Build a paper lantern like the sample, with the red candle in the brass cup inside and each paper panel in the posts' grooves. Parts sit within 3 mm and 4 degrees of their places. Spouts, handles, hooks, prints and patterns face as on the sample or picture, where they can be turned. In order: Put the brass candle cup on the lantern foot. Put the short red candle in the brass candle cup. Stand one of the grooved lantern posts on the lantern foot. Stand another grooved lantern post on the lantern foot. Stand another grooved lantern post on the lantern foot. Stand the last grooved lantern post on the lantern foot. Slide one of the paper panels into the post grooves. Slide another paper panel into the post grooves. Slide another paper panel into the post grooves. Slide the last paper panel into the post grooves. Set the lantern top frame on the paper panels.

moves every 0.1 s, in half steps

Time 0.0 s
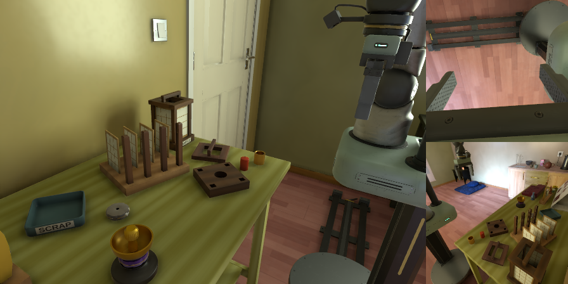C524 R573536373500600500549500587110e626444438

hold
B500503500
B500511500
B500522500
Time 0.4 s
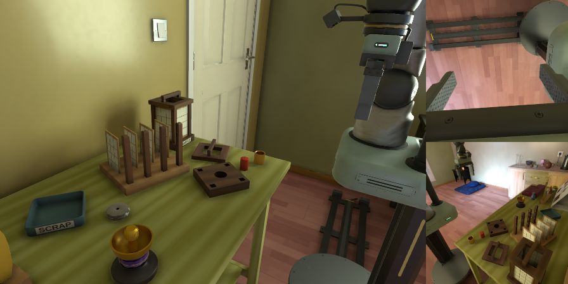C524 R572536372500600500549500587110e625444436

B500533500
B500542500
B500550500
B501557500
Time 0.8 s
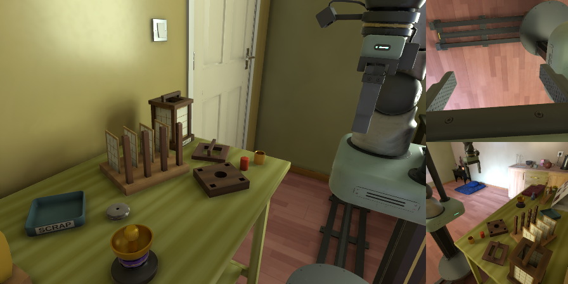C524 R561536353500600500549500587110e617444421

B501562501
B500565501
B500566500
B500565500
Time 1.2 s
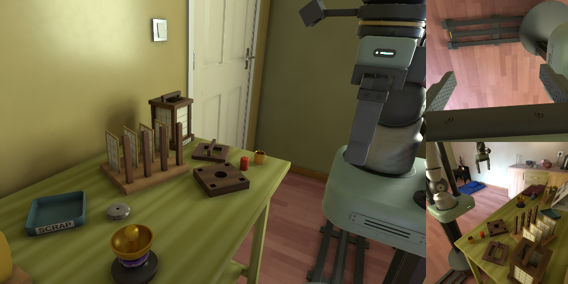C524 R549536331500600500549500587110e603444396

B500562500
B500557500
B501551500
B501543500
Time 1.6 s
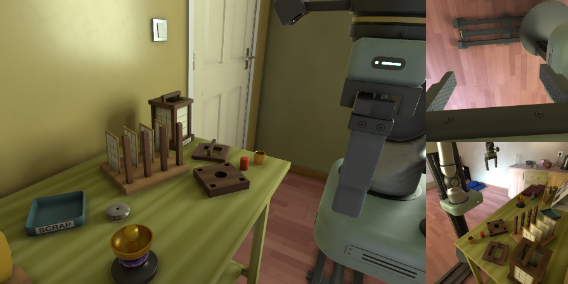C524 R535536307500600500549500587110e590444374

B500535500
B500525500
B500514500
hold
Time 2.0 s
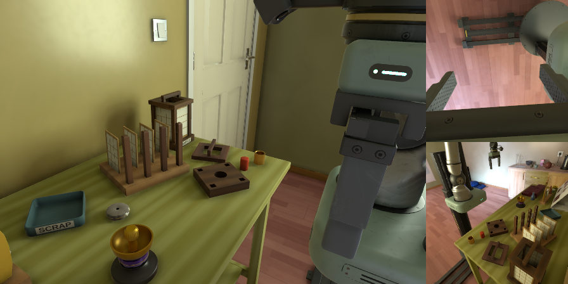C524 R530537298500600500549500587110e584444364

hold
hold
hold
hold
R493500511500502500460
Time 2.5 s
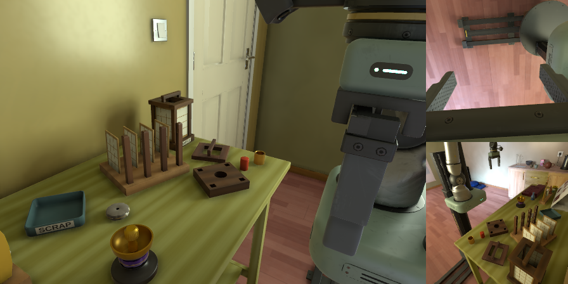C524 R530536299500600500549500587110e584444364

R484502525500504500460
R472504548500508500460
R460508569500514500500
R452512595500518500500
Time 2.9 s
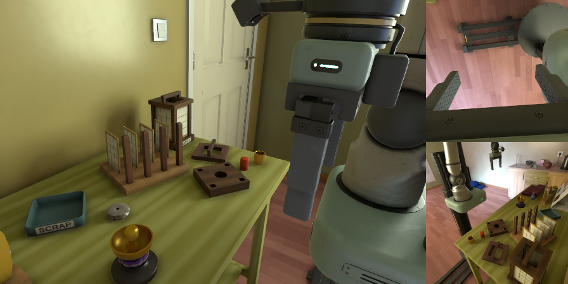C524 R526537307500600500553500585100e585444366

R451516613500520500482
R458520623500520500500
R466524626502522500500
R474526628502522500500
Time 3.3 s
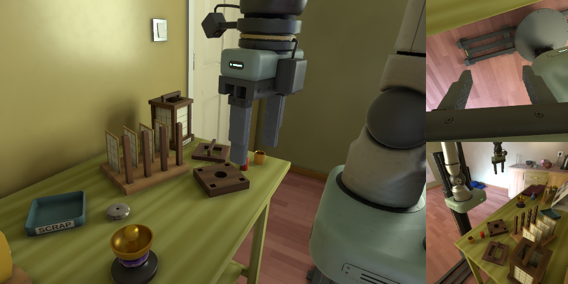C524 R515542335500600500567500574066e588444371

R480528629502524500500
R486530627502524500500
R492534628502524502500
R500536628500524500500
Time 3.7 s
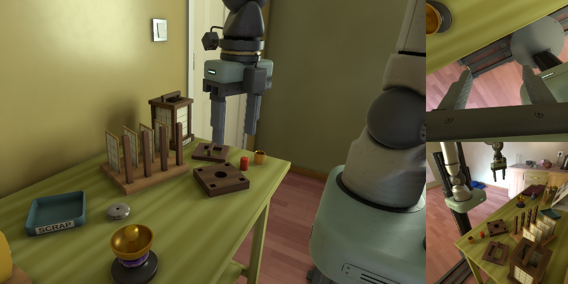C524 R512548360500600500578500563066e589444374

R506538627500524500500
R508542625502524500500
R514544625502524500500
R518544624502522500500
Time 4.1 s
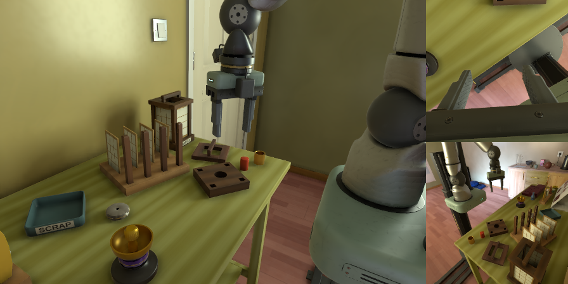C524 R513558391500600499589500545066e583444375

R525546622502522500500
R529548621502522500500
R533550619502522500500
R541552616502522500500e428518526
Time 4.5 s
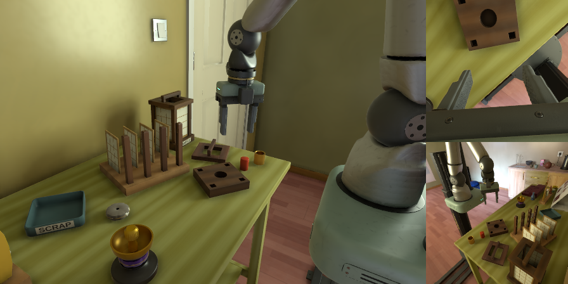C524 R519567415500600500595500532066e571446379

R547554612502522500500e429524537
R552556608502520500500
R558558607502520500500
R562560599500518500500
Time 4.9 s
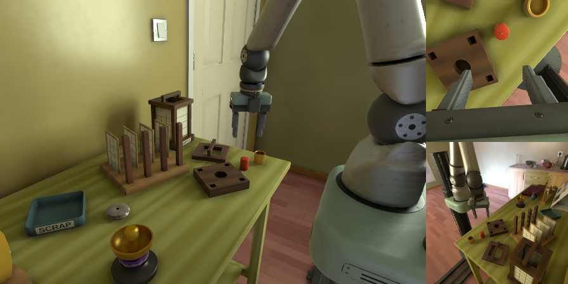C524 R531580442500600500599500514066e557452390

R565562589500516500500
R560560575502514500500
R550552554502512500500
R532540533
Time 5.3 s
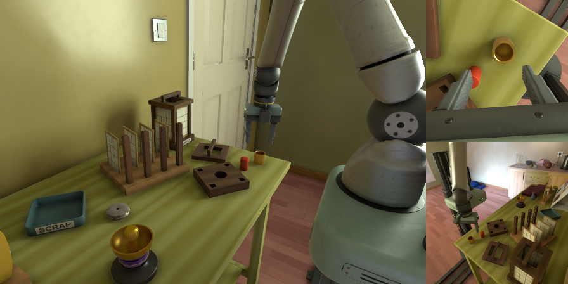C524 R544593459500600500600500503066e551460408

R517526519500504500500
R507512509
hold
R500500498
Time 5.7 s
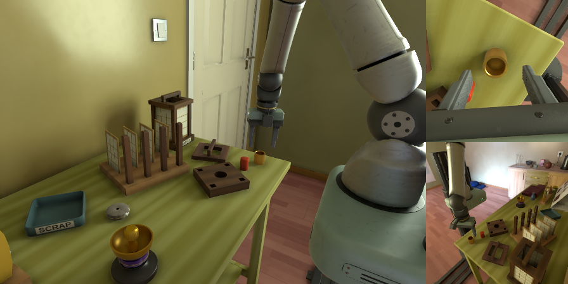C524 R546597461500600500600500501066e551463412

hold
R498502500
R498510500
R496522500
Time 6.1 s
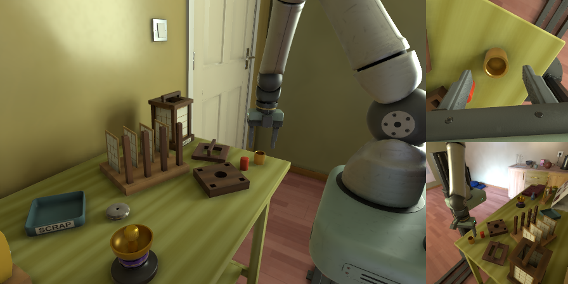C524 R546597461500600500600500501066e550463413

R498536500
R498542500
R498534500
R500522498502500500460
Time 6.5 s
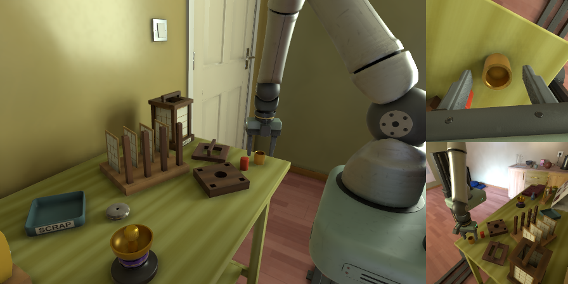C524 R546606461500600500600500501066e548468418

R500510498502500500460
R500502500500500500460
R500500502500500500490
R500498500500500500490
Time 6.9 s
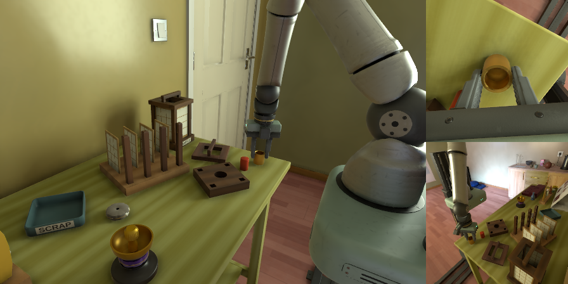C524 R545607461500600500600500501037e548468419

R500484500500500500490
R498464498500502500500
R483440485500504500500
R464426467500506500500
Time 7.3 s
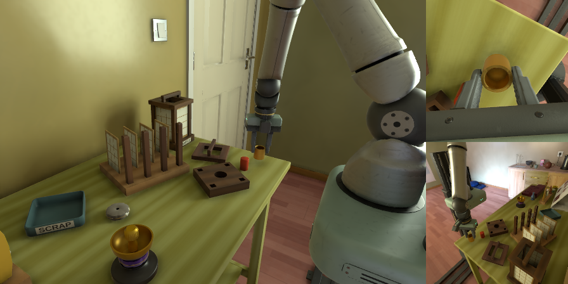C524 R544600460500600501600500500038e549464412

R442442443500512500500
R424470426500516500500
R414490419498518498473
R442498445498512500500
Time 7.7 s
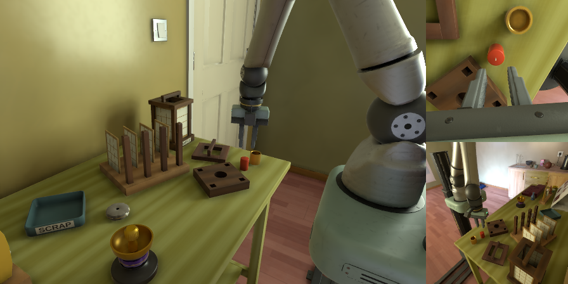C524 R531591447500600501600500490027e546459395

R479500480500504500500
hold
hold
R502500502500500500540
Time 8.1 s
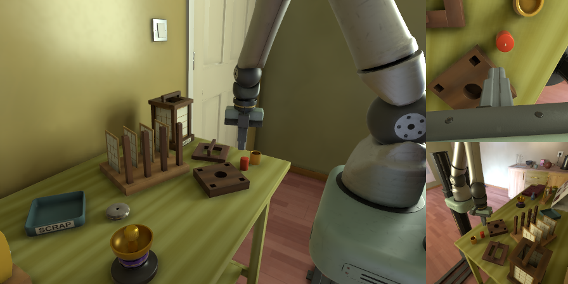C524 R526591442501600501599499487000e545459393

R507500509500500500540
R517500519500500500540
R533500539500500500533
R548504556
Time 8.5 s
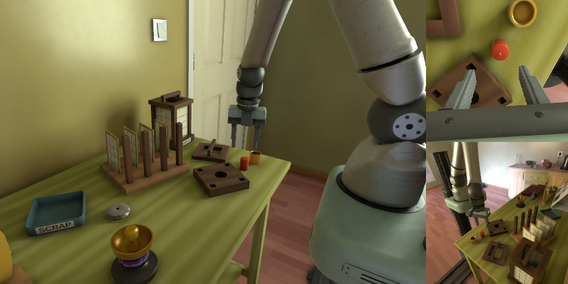C524 R530591447501600501599499487067e546459396

R553518562
R551532560
R539534545
R524528528500500502500
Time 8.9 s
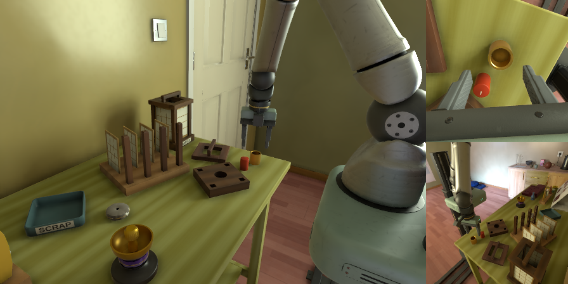C524 R541597459501600500599499487067e547463409

R511516511
hold
R498500500
hold
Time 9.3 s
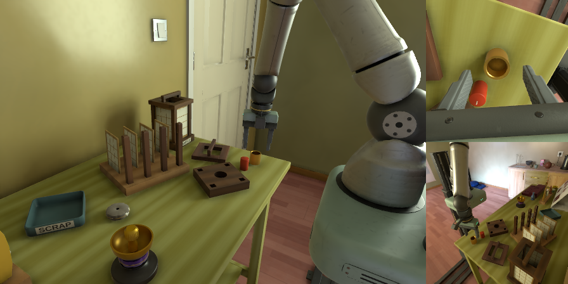C524 R542599461500600500599500487067e547464411

R500502500
R500510500
R500518500
R500528500
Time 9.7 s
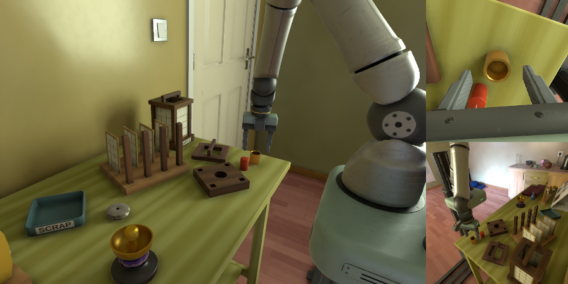C524 R542601461500600500599500487067e547465413

R500534500500502500500
R500530500
R500520500500500500460
R500508500500500500460
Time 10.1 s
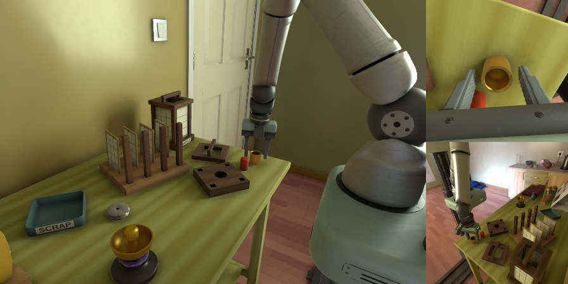C524 R542607461500600500599500486056e545469417

R500502500500500500460
R500500500500500500490
R500496500500500500490
R500484500500500500490
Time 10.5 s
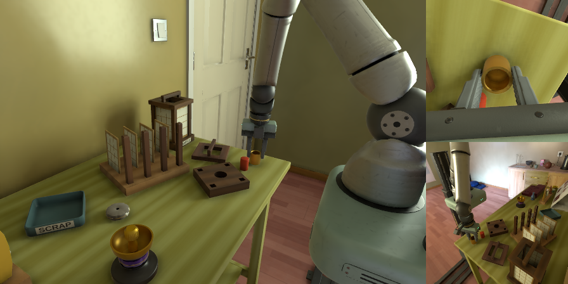C524 R542606461500600500599500486037e545469417

R498464498
R489436487500502500500
R472414472500506500500
R452420448500512498500
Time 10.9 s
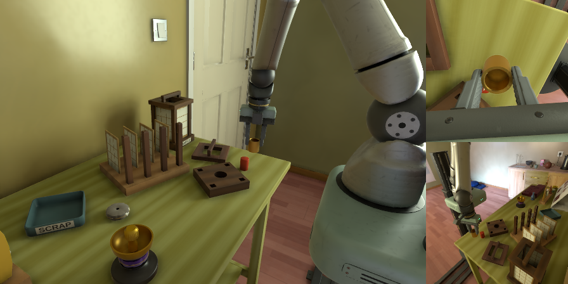C524 R539594458500600500599500484037e548461406

R433444431500516498500
R420476418500518500500
R419502413500520500500
R420536418498518500500
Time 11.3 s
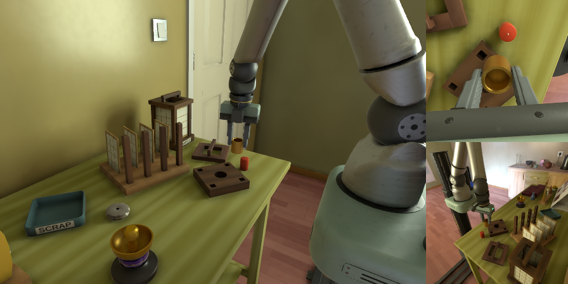C524 R523587441501600501596500471037e545457389

R428560424498516500500
R446558444500514502500
R467540463500508502500
R485520485
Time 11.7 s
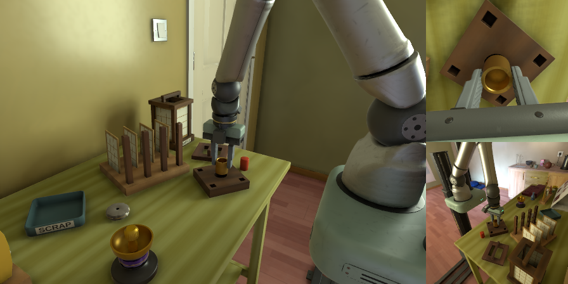C524 R511599427501600500592499461037e535464385

hold
R500500500
hold
R500502500
R502504500
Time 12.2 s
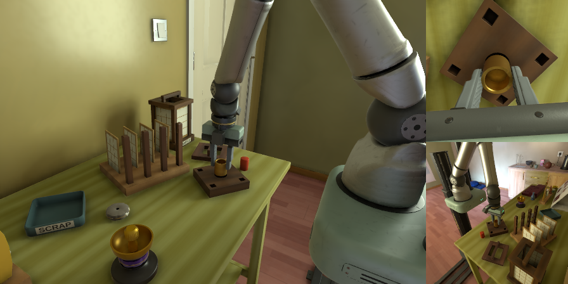C524 R510599427500600500592500461037e534464385

R500508500
R500512500e488510499
R500516500e486512501
R500518500e487510507
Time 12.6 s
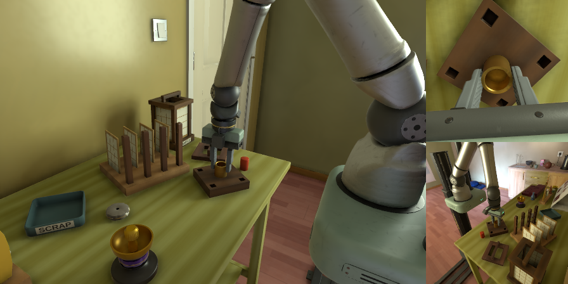C524 R510602427500600500592500461037e532466386

R500518500e491510511
R500514500
R500508500
R500504500
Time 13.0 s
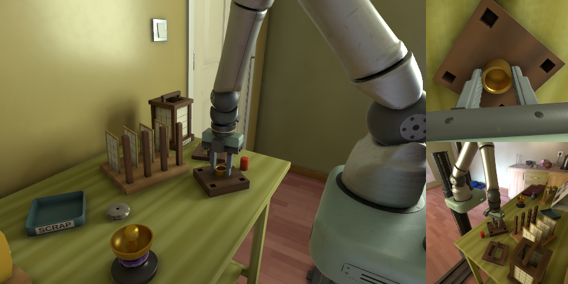C524 R510605427500600500592500461037e531468388

hold
hold
R500500500500502500529
hold
hold
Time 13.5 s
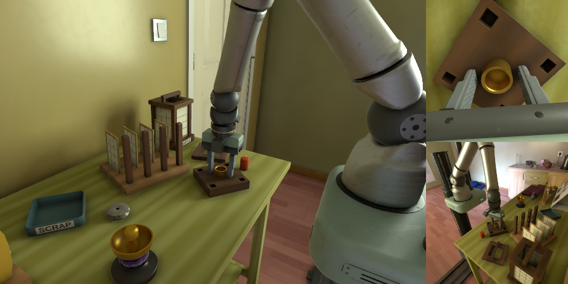C524 R510605427500600500592500461066e531468388

hold
R503492508
R508476525500504500500
R518466548500512500490
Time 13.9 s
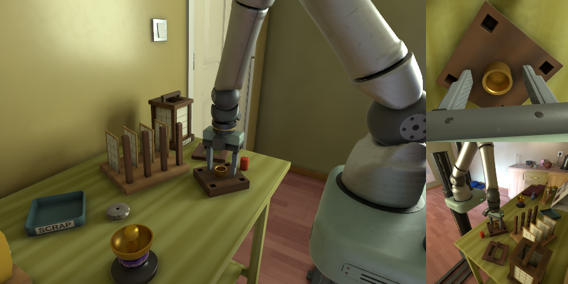C524 R511603430500600500591500460066e532467388

R534466573500520500500
R556476579500524500500
R577488566500526500500
R575498546500522500500
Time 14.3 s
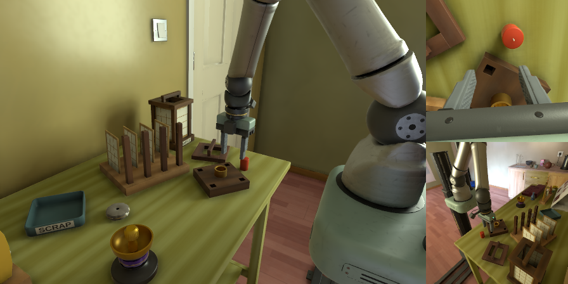C524 R523598445500600500583500444056e537465395

R556504526500514500500
R531504512500508498500
R514502503
hold
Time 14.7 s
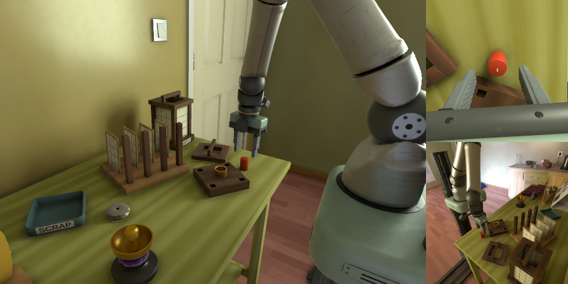C524 R531598449501600500579499438056e539464399

R500500500
hold
R500506500
R500514500
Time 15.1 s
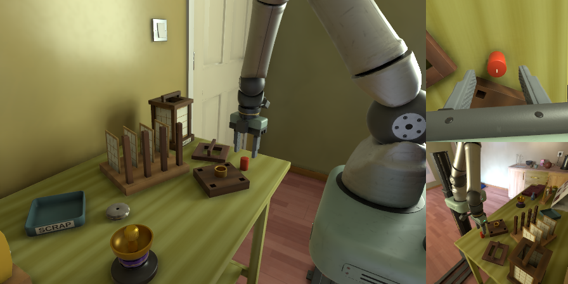C524 R531599449501600500579499439056e539465399

R500524500
R500534500
R500534500
R500526500502500502500
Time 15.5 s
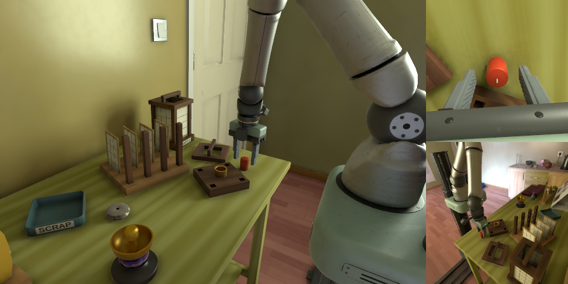C524 R531606449501600500579499439056e536468404

R500514500
R500504500500500500500
hold
hold
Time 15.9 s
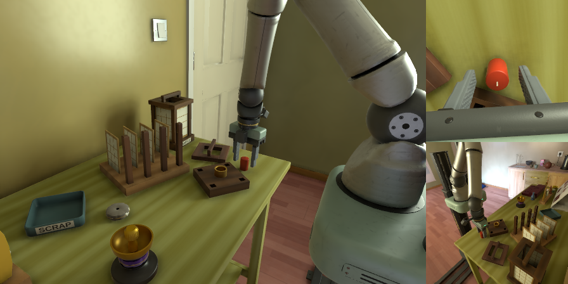C524 R531607449500600500579500438056e536469405

R500500500500500500468
hold
hold
hold
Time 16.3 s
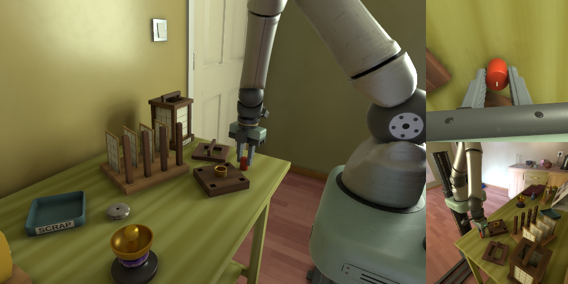C524 R531607449500600500579500438028e536469405

R500492500
R500478500500500500496
R494458494
R483434481
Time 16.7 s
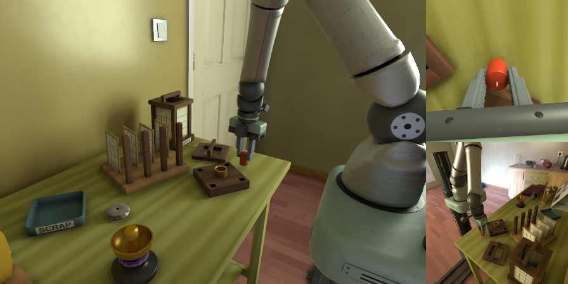C524 R530600448500600500579500438028e538466401

R465426463
R444440443
R433468433
R431496430
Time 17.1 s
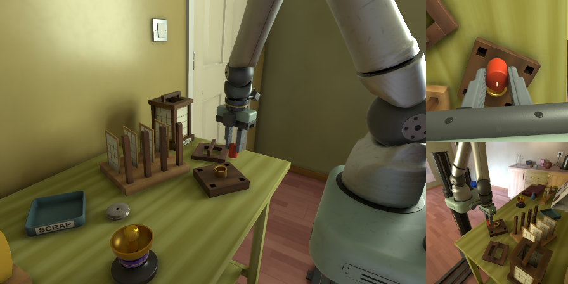C524 R520589437500600500579500438028e541460385

R442514441
R461526459
R480524478
hold
